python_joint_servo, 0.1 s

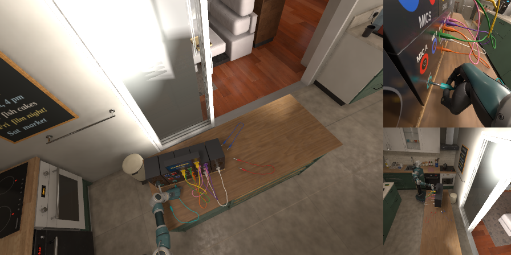R joints 83 32 -99 66 -137 69 -50, 756 -239 895, 43 15 -89, 32 -95 -1, 2, tips 18 34 106, 18 57 108, 6 45 63, -10 43 56, -22 42 51. Torso joints 686. Base. Camera 527 -599 2213, 49 23 -84, 21 -97 -14
arm.servo_j([1.444, 0.557, -1.734, 1.144, -2.383, 1.202, -0.875])
arm.gripper.move(0.002)
arm.move_thumb(0.018, 0.034, 0.106)
arm.move_index(0.018, 0.057, 0.108)
arm.move_middle(0.006, 0.045, 0.063)
arm.move_ring(-0.010, 0.043, 0.056)
arm.move_little(-0.022, 0.042, 0.051)
torso.move(0.686)
base.move(0.000, 0.000, 0.000)

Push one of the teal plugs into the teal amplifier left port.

arm.servo_j([1.443, 0.568, -1.732, 1.164, -2.390, 1.204, -0.856])
arm.gripper.move(0.000)
arm.move_thumb(0.020, 0.049, 0.098)
arm.move_index(0.021, 0.042, 0.099)
arm.move_middle(0.006, 0.045, 0.062)
arm.move_ring(-0.010, 0.043, 0.055)
